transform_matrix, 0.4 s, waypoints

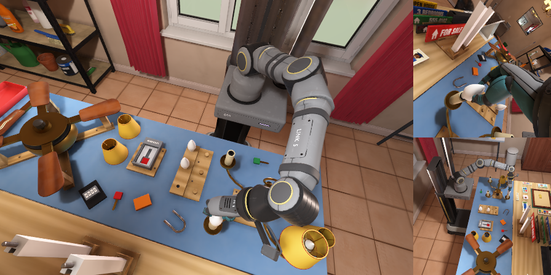R 595 5 1009, 1 0 -100, 3 -100 0, 14, tips 9 20 105, 13 55 105, 5 37 53. Base. Camera 704 -23 1511, -54 -10 -83, -27 96 6
matrix: 1.000 0.025 0.008 0.595 0.025 -1.000 -0.001 0.005 0.008 0.001 -1.000 1.009; gripper: 0.014; thumb: 0.009 0.020 0.105; index: 0.013 0.055 0.105; middle: 0.005 0.037 0.053
base: 0.000 0.000 0.000

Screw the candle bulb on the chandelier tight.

matrix: 1.000 0.026 0.003 0.594 0.026 -1.000 0.000 0.006 0.003 0.000 -1.000 1.007; gripper: 0.025; thumb: 0.012 0.014 0.105; index: 0.013 0.066 0.105; middle: 0.005 0.036 0.059
